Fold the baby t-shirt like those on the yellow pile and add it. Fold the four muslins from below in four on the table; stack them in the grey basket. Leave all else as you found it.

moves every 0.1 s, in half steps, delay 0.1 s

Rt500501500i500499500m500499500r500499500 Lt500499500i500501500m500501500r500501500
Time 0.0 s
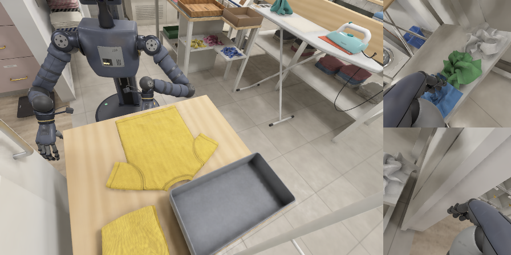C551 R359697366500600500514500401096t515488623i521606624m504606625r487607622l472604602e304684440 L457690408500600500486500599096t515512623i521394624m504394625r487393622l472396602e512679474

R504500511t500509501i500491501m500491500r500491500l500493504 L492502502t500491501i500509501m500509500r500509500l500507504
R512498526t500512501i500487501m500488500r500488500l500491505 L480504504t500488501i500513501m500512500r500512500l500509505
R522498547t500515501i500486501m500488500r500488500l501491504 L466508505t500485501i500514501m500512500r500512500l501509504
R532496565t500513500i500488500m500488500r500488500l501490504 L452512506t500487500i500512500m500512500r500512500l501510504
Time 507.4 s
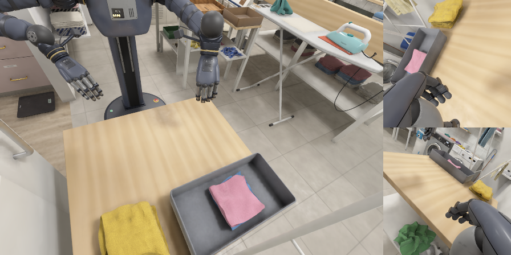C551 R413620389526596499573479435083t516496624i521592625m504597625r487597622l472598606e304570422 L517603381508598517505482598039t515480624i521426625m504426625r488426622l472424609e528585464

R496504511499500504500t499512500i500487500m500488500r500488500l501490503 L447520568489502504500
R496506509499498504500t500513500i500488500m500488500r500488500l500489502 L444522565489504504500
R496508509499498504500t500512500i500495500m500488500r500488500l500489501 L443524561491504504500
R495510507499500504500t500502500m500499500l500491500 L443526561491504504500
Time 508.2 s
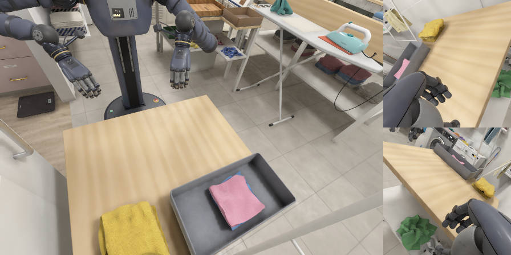C551 R412623393519598498575484436037t515522624i521572625m504576625r487575622l472577609e305571422 L492613406504600501511499599040t515480624i521425625m504425625r488425622l472423609e533605485

R496514503498500509500t500498500i500501500m500499500 L432534549493504506500
R499516504498500509500t500499500 L434536544493504504500
R500520502497500507500 L438542535493504504500
R498524500497498507500 L442548526493504504500
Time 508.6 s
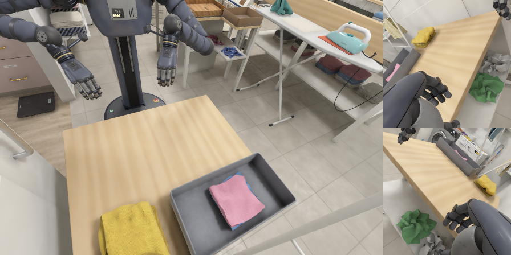C551 R411626393515599497576487436040t515520624i521574625m504575625r487575622l472577609e306572421 L480619415501600496513504599040t515480624i521425625m504425625r488425622l472423609e530614492

R498532498498498509500 L445558520
R498540498498500509500 L448562513
R498536498497500507500 L460554506498500500500
R498526500499500504500 L474540501
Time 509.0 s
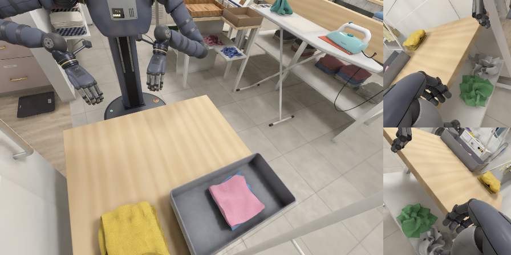C551 R411633393509599495577490437040t515520624i521574625m504575625r487575622l472577609e308575419 L468631420499600492515508599040t515480624i521425625m504425625r488425622l472423609e524622496

R500512502 L488522500
hold
L500500500
R500500500
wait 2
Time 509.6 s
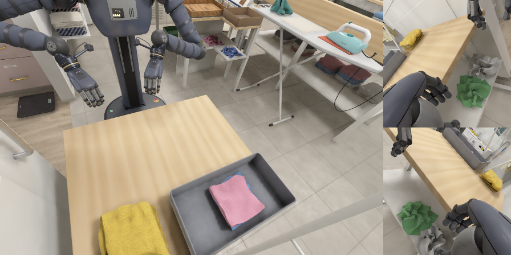C551 R410636393507600494577491437040t515520624i521574625m504575625r487575622l472577609e308577418 L464636420499600491515509599040t515480624i521425625m504425625r488425622l472423609e522624498

R500500498
R500498498
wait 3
R500502500 L500502500
R500510500e502510498 L500510500e504506499
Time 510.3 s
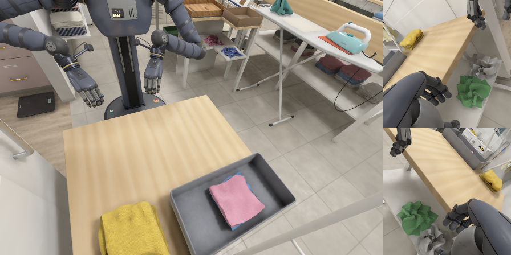C551 R410636393507600494577491437040t515520624i521574625m504575625r487575622l472577609e308577418 L464636420499600491515509599040t515480624i521425625m504425625r488425622l472423609e522624498

R500522500e502522498 L500522500e504518499
R500532500e502534498 L500532500e502532500
R500540500e502540498 L500540500e500540502
R500550500e502544498 L500550500e499544506
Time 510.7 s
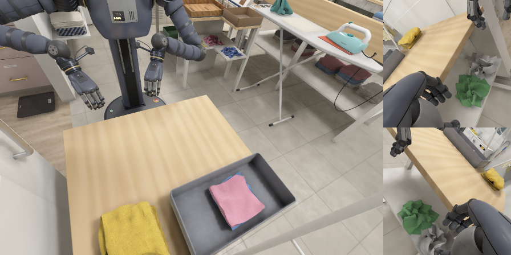C551 R410641393507600494577491437040t515520624i521574625m504575625r487575622l472577609e309581418 L464641420499600491515509599040t515480624i521425625m504425625r488425622l472423609e522628498

R500548500e502544498 L500550500e499544506
R500546500e502544498 L500546500e501542504
R500540500e502542500 L500538500e502540500
R500538502e502542500 L500538500e500540500
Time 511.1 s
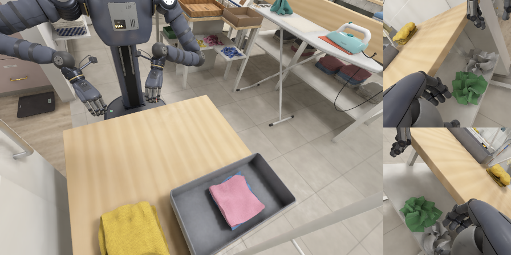C551 R410651393507600494577491437040t515520624i521574625m504575625r487575622l472577609e309590418 L464651420499600491515509599040t515480624i521425625m504425625r488425622l472423609e522637499

R500536502e502540500 L500538500e500540500
R500540500e502540498 L500540500e500540502
R500540500e502538498 L500538500e502540500
R500540500e502542500 L500540500e500542500
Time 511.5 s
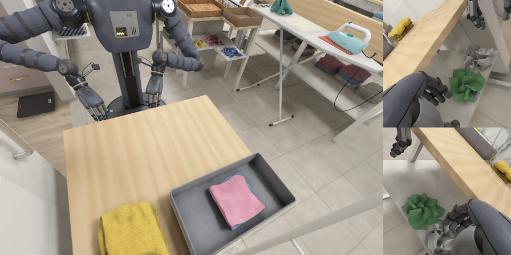C551 R410660393507600494577491437040t515520624i521574625m504575625r487575622l472577609e309599418 L464660420499600491515509599040t515480624i521425625m504425625r488425622l472423609e522646499

R500538500e500542500 L500538500e500542500
R500540500e500540500 L500540500e500540500
R500540500e502540498 L500540500e502540502
R500540500e500542500 L500540500e502540502
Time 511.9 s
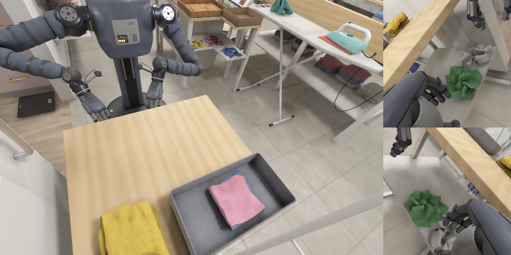C551 R410668393507600494577491437040t515520624i521574625m504575625r487575622l472577609e309607418 L464668420499600491515509599040t515480624i521425625m504425625r488425622l472423609e522655499

R500538500e500540500 L500538500e500540500
R500540500e500540500 L500538500e500540500
R500538500e500540498 L500538500e500540500
R500540500e500540500 L500540500e502540502
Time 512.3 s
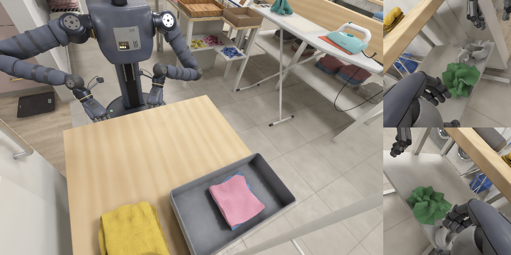C551 R410677393507600494577491437040t515520624i521574625m504575625r487575622l472577609e309616418 L464677420499600491515509599040t515480624i521425625m504425625r488425622l472423609e522663499

R500538500e500538500 L500538500e502540500
R498532500e500538500 L500534502e502538498
R500522502e500530500 L500522500e501532494
R500512502e500516498 L500510500e501518496
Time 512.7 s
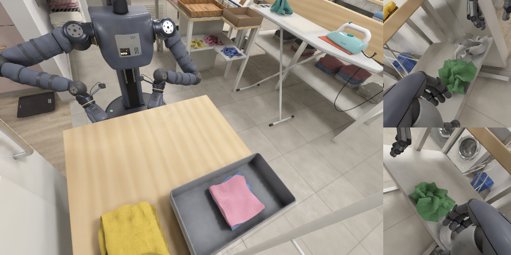C551 R410685392507600494577491437040t515520624i521574625m504575625r487575622l472577609e309624418 L464685420499600491515509599040t515480624i521425625m504425625r488425622l472423609e522672498

hold
hold
R500500500
hold
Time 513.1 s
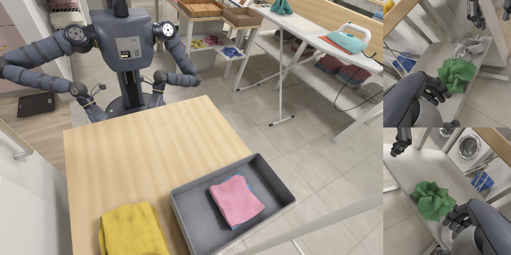C551 R410686393507600494577491437040t515520624i521574625m504575625r487575622l472577609e309626418 L464686420499600491515509599040t515480624i521425625m504425625r488425622l472423609e522674497

L500502500
R503510495500502502500 L499512494
R507524486 L495524487
R513544475500502502500 L493542475502500500500
R520556467500504502500 L490556463
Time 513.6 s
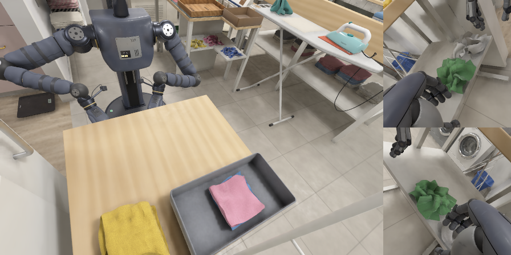C551 R411688391506600495576492436040t515520624i521574625m504575625r487575622l472577609e310628417 L464689418499600492515509599040t515480624i521425625m504425625r488425622l472423609e522675498

R524562460502504502500 L491562455502500502500
R526562458502504502500 L492560453502498502500
R528558457503506504500 L493558448504498499500
R530556457503506504500 L495556446504496499500
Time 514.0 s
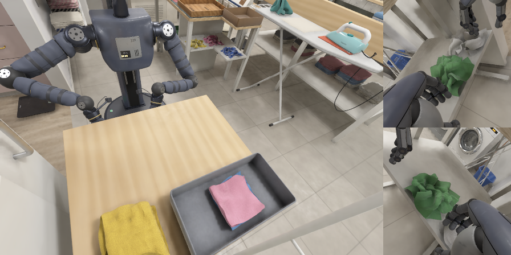C551 R416701383505600496575494434040t515520624i521574625m504575625r487575622l472577609e317636412 L462701409499600494514506599040t515480624i521425625m504425625r488425622l472423609e517677495

R527546462 L498546451502496500500
R521532471500502502500 L501532465502496500500
R513516483 L500516482
hold
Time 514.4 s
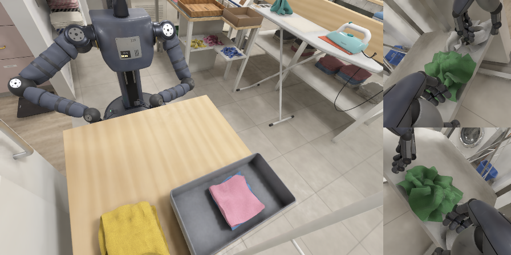C551 R421711375502600498573497432040t515520624i521574625m504575625r487575622l472577609e326643409 L461711400499600497512503599040t515480624i521425625m504425625r488425622l472423609e511678490

L500500498
hold
Lt500498500i500501500m500502500r500502500l500501500
L500498502498504498500t500497500m500501500r500504500l500504500
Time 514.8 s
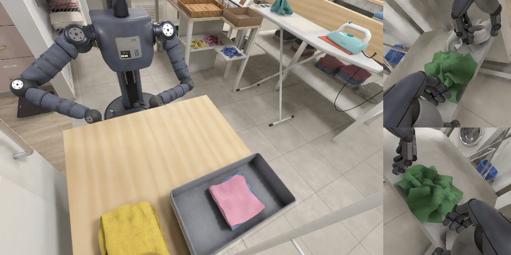C551 R422712375502600497573497432040t515520624i521574625m504575625r487575622l472577609e326644408 L461712398499600497511503599040t515480624i521425625m504426625r488425622l472423609e511678489

R502500498500496502500 L498496502493510495500t501487497i500506499m500503499
R503500493500492502500 L498494502486518493500t500498500i500504500m500503500
R506500491500488502500 L496494501480524492500t501492499i500504500m500503500
R507500493501488504500 L496496501480526490500t499505502i500498501m500500501
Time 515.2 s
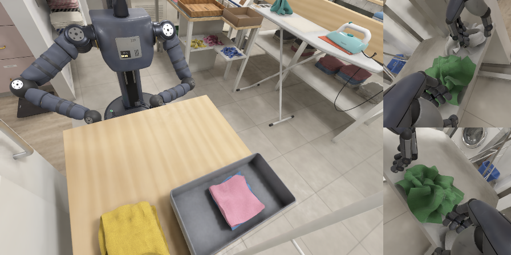C551 R422712374501600498575498434040t515520624i521574625m504575625r487575622l472577609e327643408 L461711398503599489521510597029t515473623i521430625m504429625r488429622l472427609e512678490

R507500493499488504500 L494494501480526490500t500504501i500499500m500501500
R506502491499486504500 L496496499478526490500
R506502491501486504500 L496498499478526490500
R506502491501486504500 L494500499480528490500
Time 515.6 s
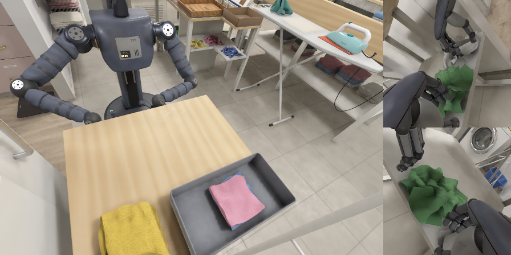C551 R424712372498600498582500442040t515520624i521574625m504575625r487575622l472577609e329642406 L460710398507596473540523589032t515477625i521429625m504430625r488429622l472427609e517677494

R506502491501488504500 L493498497478528490500
R506504491501488504500 L493500495478526490500m500499500
R506504491501486504500e514490487 L495500495480526490500
R508504490499486504500e514488487 L495500495480526490500
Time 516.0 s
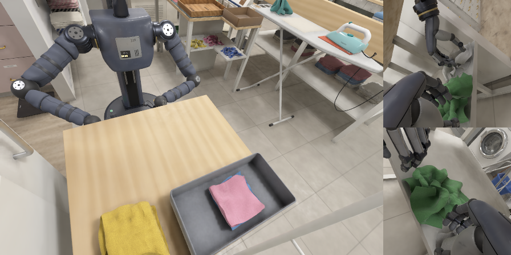C551 R425713370495600498587503450040t515520624i521574625m504575625r487575622l472577609e332641404 L459709396507590456559532574033t515477625i521429625m504430625r488429622l472427609e521675496

R508504490499488504500 L495502495478526490500
R507506493501486504500 L495502495478528490500
R508506490501484504500 L493504493479528488500
R510510490501480506500 L494510491480526490500
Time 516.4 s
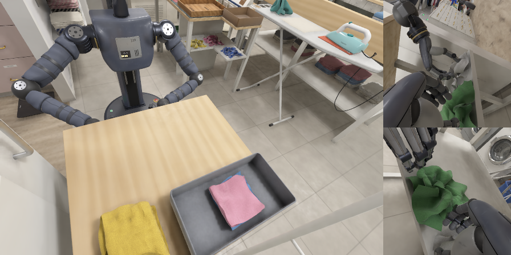C551 R426714368493600497591506460040t515520624i521574625m504575625r487575622l472577609e335639401 L457709395503581441575537555033t515477625i521429625m504429625r488429622l472427609e525671496

R512512489501478506500 L492516489480526490500
R514516491502478508500 L493522485478526490500
R514520491502478508500 L492528483478528490500
R513528493503480505500 L494530481482524491500
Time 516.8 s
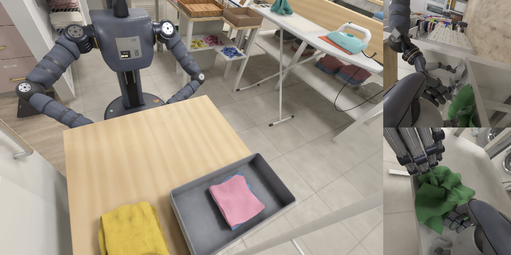C551 R429717366488599497596511475040t515520624i521574625m504575625r487575622l472577609e340639399 L455713391497570429587537533033t515477625i521429625m504429625r488429622l472427609e527667492

R510536498503484505500 L495530475486518493500
R506536501 L495526475491512496500
R504530501 L498520478
R502520500 L497512486
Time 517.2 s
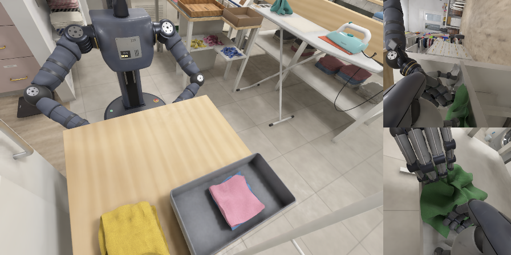C551 R431724365485599497598514484040t515520624i521574625m504575625r487575622l472577609e347642397 L454719386491564423592535518033t515477625i521429625m504429625r488429622l472427609e526664485

hold
R498506500
Ri500502501
hold
Ri500503501 L502502498
Ri500504501 L501504494
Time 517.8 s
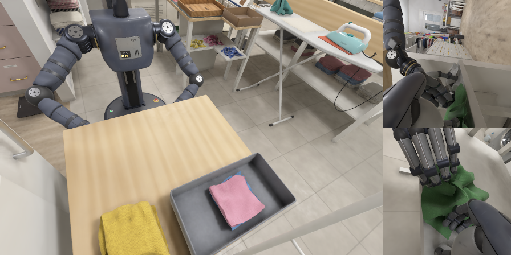C551 R431725365486599497598514484039t515520624i521572625m504574625r487575622l472577609e348644398 L454719385491564423592536519033t515477625i521429625m504429625r488429622l472427609e524665483

L498508492
Ri500505501 L498510490
L500510488
Ri500505501 L499510486
